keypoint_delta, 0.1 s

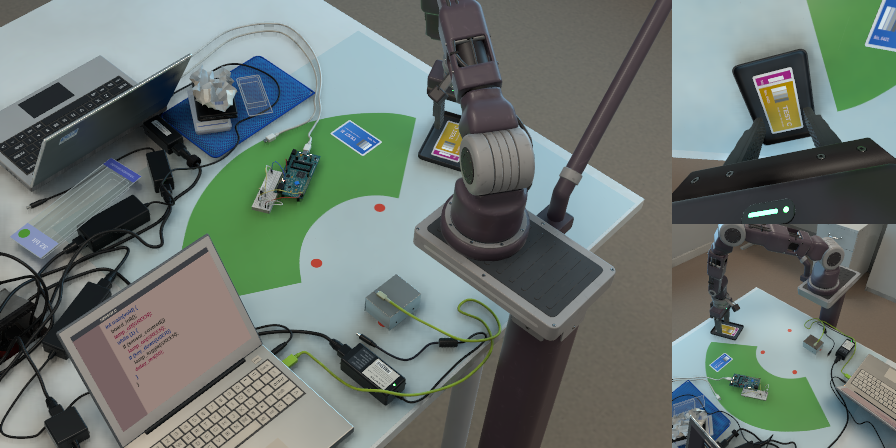R 266 1429 1522, 7 98 16, -92 0 39, 60. Camera 1458, 2 75 66, 100 -3 0

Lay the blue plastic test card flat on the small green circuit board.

R488481499498499508494499496
